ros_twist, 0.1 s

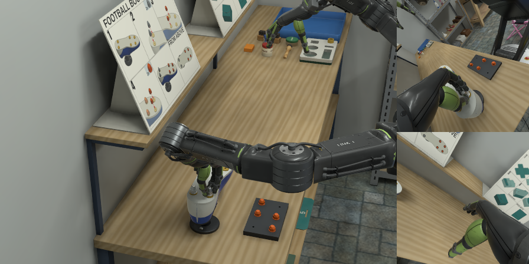R 469 -213 361, 0 0 -100, 100 0 0, 96, tips 15 -12 123, 21 106 124, 4 106 125, -13 107 122, -28 104 102. L 518 300 145, 0 0 -100, 30 95 -1, 8, tips 15 -34 124, 24 -58 126, 6 -56 125, -10 -43 56, -22 -42 51. Base. Camera 21 1531 1074, 34 -80 -49, -92 -39 0

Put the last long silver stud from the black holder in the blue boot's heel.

right_twist: {linear: {x: 0.000, y: 0.000, z: 0.000}, angular: {x: 0.00, y: 0.00, z: 0.00}}
right_gripper: {position: 0.096}
right_thumb: {thumb_x: 0.000, thumb_y: 0.000, thumb_z: 0.000}
right_index: {index_x: 0.000, index_y: 0.000, index_z: 0.000}
right_middle: {middle_x: 0.000, middle_y: 0.000, middle_z: 0.000}
right_ring: {ring_x: 0.000, ring_y: 0.000, ring_z: 0.000}
right_little: {little_x: 0.000, little_y: 0.000, little_z: 0.000}
left_twist: {linear: {x: -0.005, y: -0.002, z: -0.009}, angular: {x: -0.03, y: 0.01, z: 0.96}}
left_gripper: {position: 0.009}
left_thumb: {thumb_x: -0.006, thumb_y: 0.032, thumb_z: 0.004}
left_index: {index_x: 0.003, index_y: -0.030, index_z: 0.005}
left_middle: {middle_x: 0.000, middle_y: -0.025, middle_z: 0.005}
left_ring: {ring_x: 0.000, ring_y: 0.000, ring_z: 0.000}
left_little: {little_x: 0.000, little_y: 0.000, little_z: 0.000}
cmd_vel: {linear: {x: 0.000, y: 0.000}, angular: {z: 0.00}}
